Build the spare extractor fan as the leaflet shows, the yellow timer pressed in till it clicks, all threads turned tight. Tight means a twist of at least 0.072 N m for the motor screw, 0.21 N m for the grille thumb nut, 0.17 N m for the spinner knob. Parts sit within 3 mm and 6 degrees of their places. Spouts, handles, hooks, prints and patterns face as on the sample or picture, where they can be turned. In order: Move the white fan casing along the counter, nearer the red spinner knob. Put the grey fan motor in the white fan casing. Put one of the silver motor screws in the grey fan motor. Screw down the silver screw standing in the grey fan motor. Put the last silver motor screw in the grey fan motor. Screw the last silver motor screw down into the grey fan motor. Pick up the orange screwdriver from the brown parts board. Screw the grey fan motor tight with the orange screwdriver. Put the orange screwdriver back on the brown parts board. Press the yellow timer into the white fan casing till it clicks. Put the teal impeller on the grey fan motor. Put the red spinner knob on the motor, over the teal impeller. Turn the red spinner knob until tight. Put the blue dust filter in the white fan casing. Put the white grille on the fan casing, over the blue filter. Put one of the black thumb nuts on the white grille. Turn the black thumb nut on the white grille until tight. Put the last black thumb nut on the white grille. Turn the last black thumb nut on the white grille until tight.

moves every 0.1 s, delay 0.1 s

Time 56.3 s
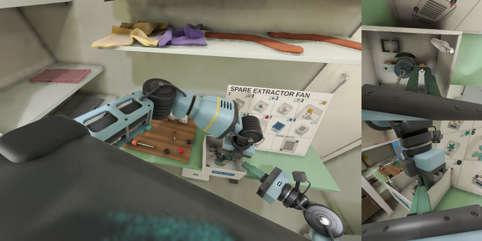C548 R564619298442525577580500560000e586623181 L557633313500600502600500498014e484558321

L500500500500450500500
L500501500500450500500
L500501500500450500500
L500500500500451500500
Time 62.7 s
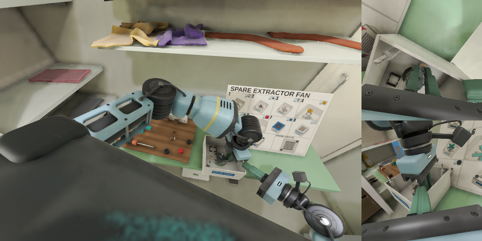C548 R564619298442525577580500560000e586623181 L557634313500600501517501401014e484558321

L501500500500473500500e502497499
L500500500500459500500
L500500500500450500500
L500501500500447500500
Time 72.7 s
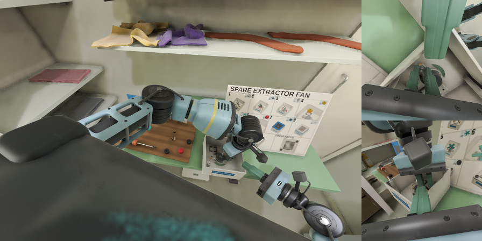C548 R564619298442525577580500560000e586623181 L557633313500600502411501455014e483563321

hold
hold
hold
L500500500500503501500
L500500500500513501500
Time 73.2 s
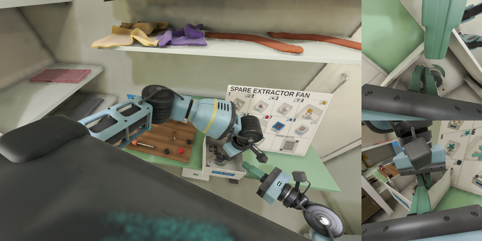C548 R564619298442525577580500560000e586623181 L557633313500600502411501455007e483563321

L500500500500525500500
L500501500500537500500
L500501500500546500500
L500501500500549500500
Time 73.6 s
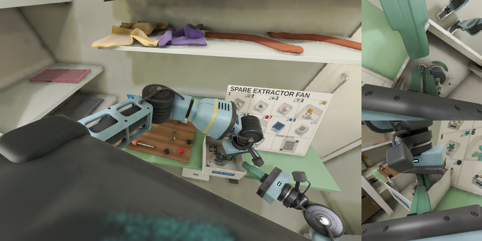C548 R564619298442525577580500560000e586623181 L557633313500600502400500498007e483562321

L500501500500550500500
L500501500500550500500
L500501500500550500500
L500501500500550500500
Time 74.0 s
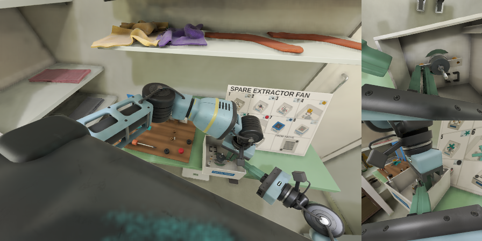C548 R564619298442525577580500560000e586623181 L557633313500600502426499568007e484561321

L500501500500550500500
L500501500500550500500
L500501500500549500500
L500501500500549500500
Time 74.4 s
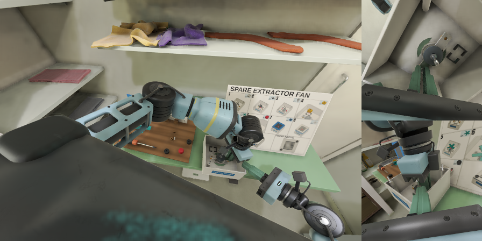C548 R564619298442525577580500560000e586623181 L557633313500600502503498600007e484560321

L500501501500550500500
L500501501500550500500
L500501501500550500500
L500501501500550500500
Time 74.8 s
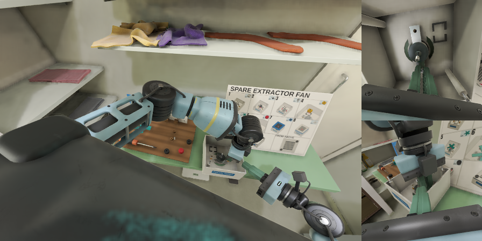C548 R564619298442525577580500560000e586623181 L557633313500600501564499577007e484559321

L500501501501550500500
L500501501501550500500
L500501501500550500500
L500501501500550500500
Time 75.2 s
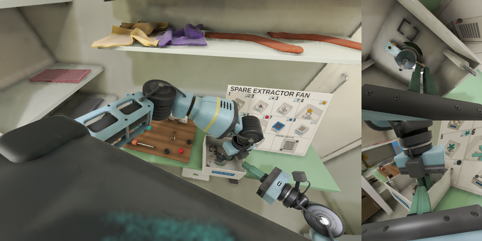C548 R564619298442525577580500560000e586623181 L557633313500600502599500512007e484559321

L500501501500550500500
L500501501500550500500
L500501501500550500500
L500501501500550500500
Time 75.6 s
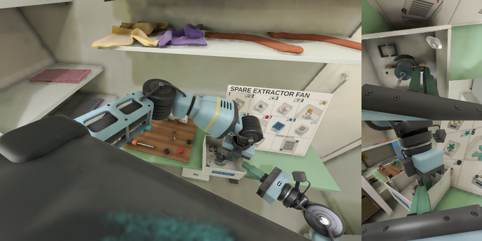C548 R564619298442525577580500560000e586623181 L557633313500600502574501432007e484558321

L500501501500548500500
L500501501500541500500
L500501501500532500500
L500501500500518500500
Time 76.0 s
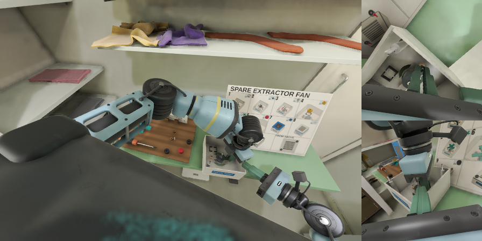C548 R564619298442525577580500560000e586623181 L557634313500600502520502402007e485558321

L500501500500506500500
hold
hold
L500501500500499500510
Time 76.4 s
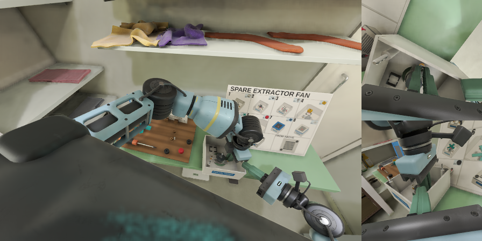C548 R564619298442525577580500560000e586623181 L557634313500600502515502401007e484558321

L500501500500499500506
hold
hold
L501499500500493500500
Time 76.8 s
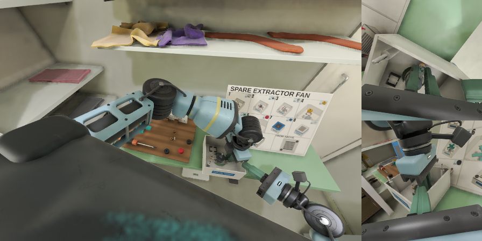C548 R564619298442525577580500560000e586623181 L557634313500600502515502401013e484558321

L501500500500481500500e501497500
L500500500500468500500
L500500501500457500500
L500500501500451500500
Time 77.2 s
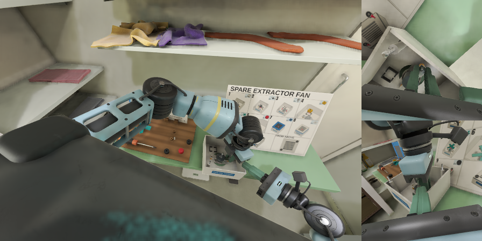C548 R564619298442525577580500560000e586623181 L557633313500600502549502413013e485557321

L500500500500450500500
L500500500500450500500
L500500500500449500500
L501500500500449500500
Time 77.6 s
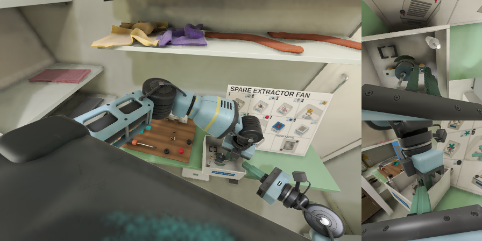C548 R564619298442525577580500560000e586623181 L557633313500600502596501471013e484558321

L501500500500449500500
L500501500500449500500
L500501500500450500500
L500500500500450500500
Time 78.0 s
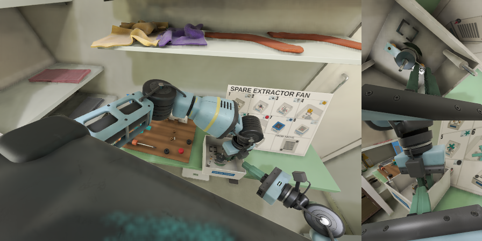C548 R564619298442525577580500560000e586623181 L557634313500600502588499547013e484559321

L500500500500450500500e500498500
L500500500500449500500
L501500500500449500500
L500501500500449500500
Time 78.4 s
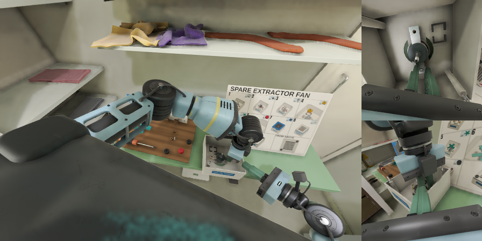C548 R564619298442525577580500560000e586623181 L557633313500600502531498595013e484559321

L500500500500450500500
L500500500500450500500
L500500500500449500500
L500500500500449500500
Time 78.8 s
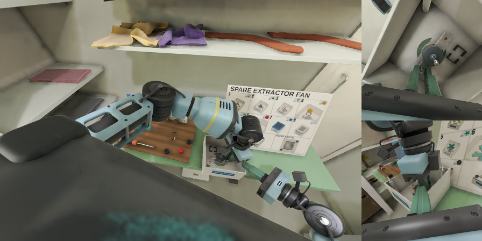C548 R564619298442525577580500560000e586623181 L557634313500600502447499585013e484560321

L500500500500449500500
L500500500500450500500
L501500500500450500500
L501501500500454501500
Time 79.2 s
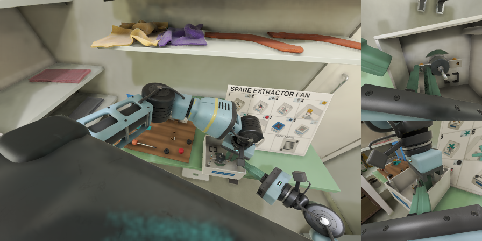C548 R564619298442525577580500560000e586623181 L557633313500600502403500524013e483562321

L500501500500462501500
L500501500500475500500
L500501500500489500500
L500500500500497500500
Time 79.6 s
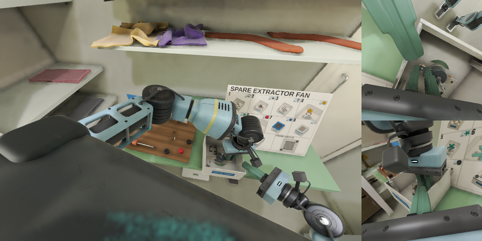C548 R564619298442525577580500560000e586623181 L557634313500600502401500486013e483563321

hold
L500500501500500500487
hold
hold
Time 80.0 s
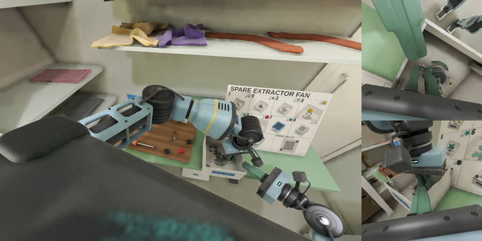C548 R564619298442525577580500560000e586623181 L557634313500600502401500484008e483563321

hold
L500501500500507500500
L500501500500520500500
L500501500500533500500
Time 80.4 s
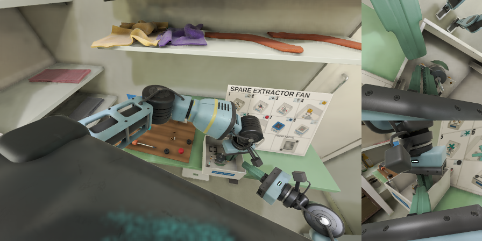C548 R564619298442525577580500560000e586623181 L557634313500600502400500493007e483563321

L500501500500543500500
L500501500500548500500
L500501500500550500500
L500501500500551500500
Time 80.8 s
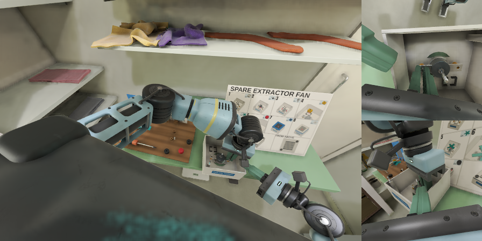C548 R564619298442525577580500560000e586623181 L557634313500600502417499556007e484562321

L500501500500551500500
L500501500500550500500e501494501
L500501500500550500500
L500501500500551500500
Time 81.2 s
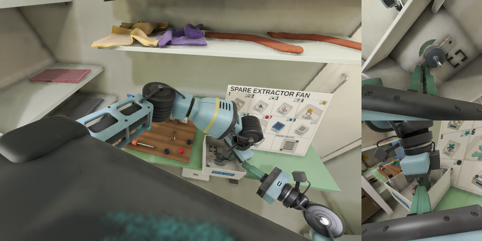C548 R564619298442525577580500560000e586623181 L557633313500600502489498599007e484560321

L500501500500551500500
L500501501500551500500
L500501501500550500500
L500501501500550500500
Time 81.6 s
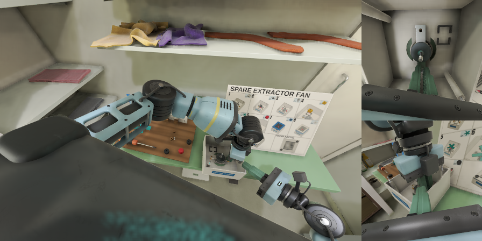C548 R564619298442525577580500560000e586623181 L557633313500600502554499584007e484559321

L500501501500551500500
L500501501500551500500
L500501501500550500500
L500501501500551500500
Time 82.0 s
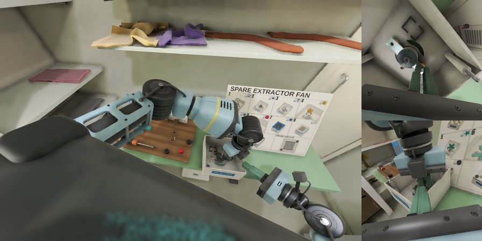C548 R564619298442525577580500560000e586623181 L557634313500600501597500523007e484558321

L500501501500551500500
L500501501500550500500
L500501501500550500500
L500501501500551500500
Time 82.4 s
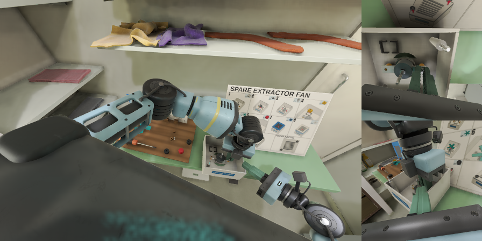C548 R564619298442525577580500560000e586623181 L557634313500600501586501449007e485558321

L500501501500551499500
L500501501500547499500
L500501501500539500500
L500501500500526501500
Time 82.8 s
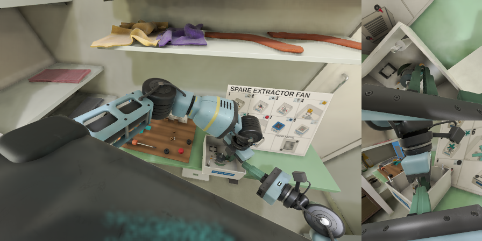C548 R564619298442525577580500560000e586623181 L557633313500600501525501403007e484558321

L500501500501512500500
hold
L500501500500500500500
hold
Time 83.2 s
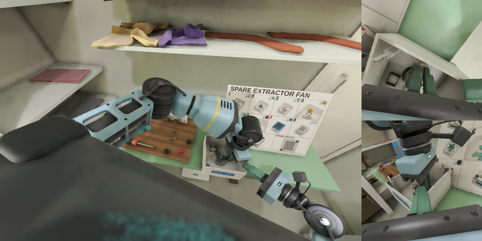C548 R564619298442525577580500560000e586623181 L557633313500600502515502401007e484558321

L500501500500499501510
L500501500500499500506
hold
hold
L501497500
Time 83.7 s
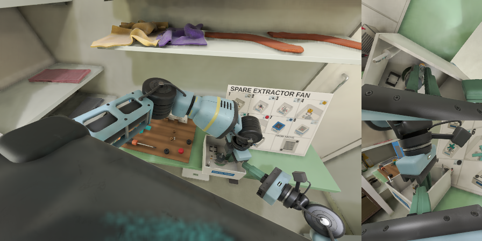C548 R564619297442525577580500560000e586623181 L557634313500600502515502401013e484558321

L501491500
L500482501
L500472501
L496467503500499501507e494477505
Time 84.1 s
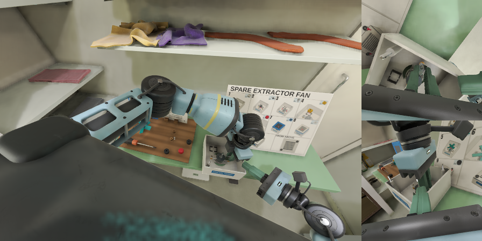C548 R564619297442525577580500560000e586623181 L557628313500600502515502401013e483553322

L488467506500498501500
L477472511499496500500
L466480516499495500500
L459486519500493500500
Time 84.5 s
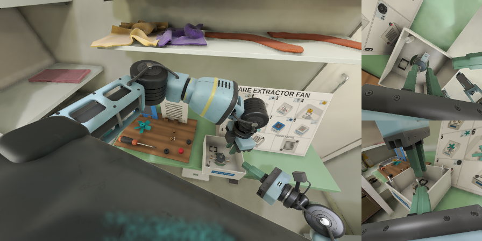C548 R564619297442525577580500560000e586623181 L549614316500600502520501402020e473545328

L456491520500492500500
L455495521499492501500
L454500521499492501500
L454505521499492501500e454498505
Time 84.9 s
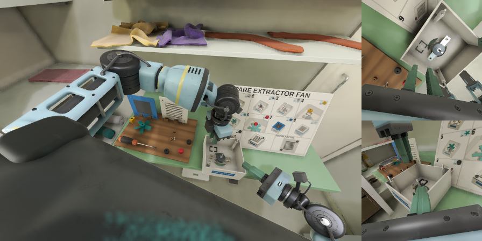C548 R564619297442525577580500560000e586623180 L530611325500600501531501405020e452542333

L455509520499493500500e456500502
L456513520500493500500
L456517520500492501500
L459519519500493501500
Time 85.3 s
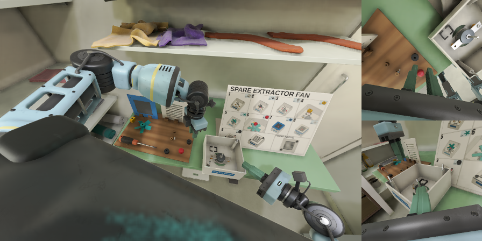C548 R565619298442525577580500560000e586623181 L509616334500600500542500409020e433544333

L462520517500494500500
L469518514499495500500
L479513509500496500500
L489507505
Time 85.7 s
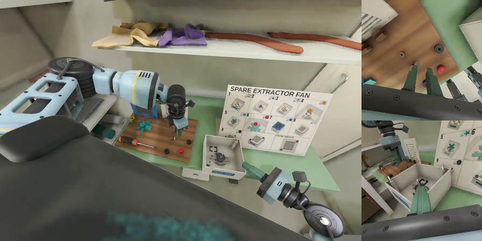C548 R565619298442525577580500560000e586623181 L494624340500600500550499413020e421548331

hold
hold
hold
hold
hold
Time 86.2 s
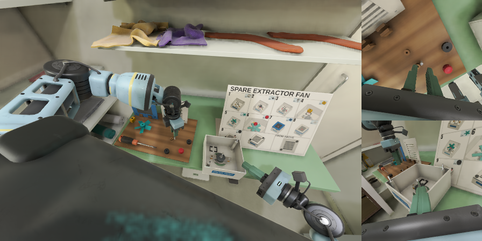C548 R565619298442525577580500560000e586623181 L492625341500600500551500414020e420548331

L501500501
hold
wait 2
L500503500
L500507500
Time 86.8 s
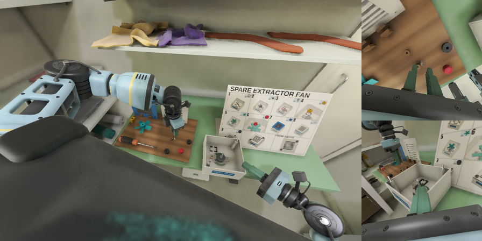C548 R564619298442525577580500560000e586623181 L492625341500600500551500414020e420548331

L499513500
L499516499499499500500e504504501
L499516499
L500513500500500500500
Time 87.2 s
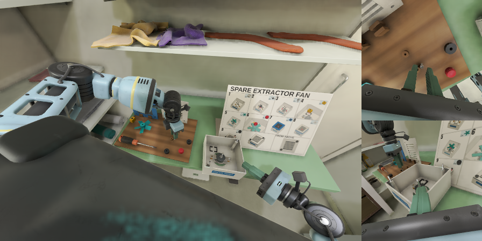C548 R564619298442525577580500560000e586623181 L492631341500600499551499414020e421550331

L500510500
L501506500
hold
hold
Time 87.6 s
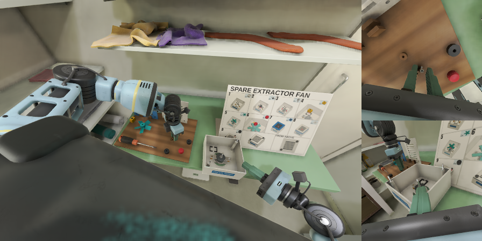C548 R564619298442525577580500560000e586623181 L492634341500600500551500414020e422552331

L500500500500500500480
hold
hold
hold
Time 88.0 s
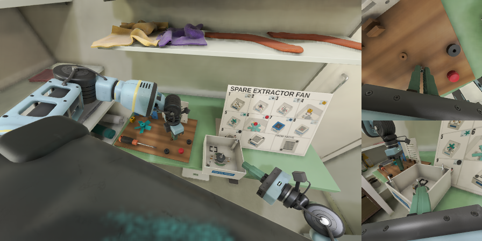C548 R564619298442525577580500560000e586623181 L492634341500600500551500414008e422552331

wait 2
L500494501
L501487501
L503478499500499500500
L507471496500498501500
